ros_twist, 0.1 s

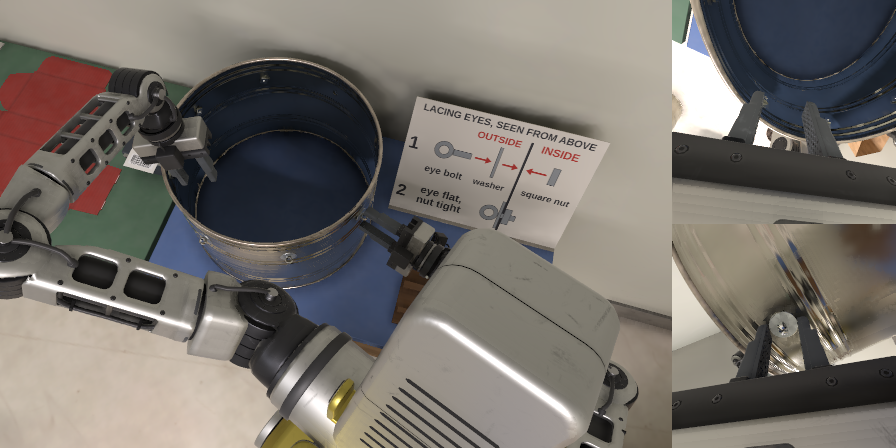R 360 256 205, -7 100 0, -36 -2 -93, 30. L 188 519 320, 4 -22 -98, 66 -73 19, 44. Base. Camera -7 46 1117, 32 25 -91, 64 -77 1

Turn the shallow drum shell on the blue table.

right_twist: {linear: {x: -0.002, y: 0.004, z: 0.002}, angular: {x: 0.06, y: -1.11, z: 0.00}}
right_gripper: {position: 0.030}
left_twist: {linear: {x: -0.117, y: 0.122, z: -0.031}, angular: {x: 0.52, y: 0.22, z: 1.25}}
left_gripper: {position: 0.044}
cmd_vel: {linear: {x: 0.000, y: 0.000}, angular: {z: 0.00}}
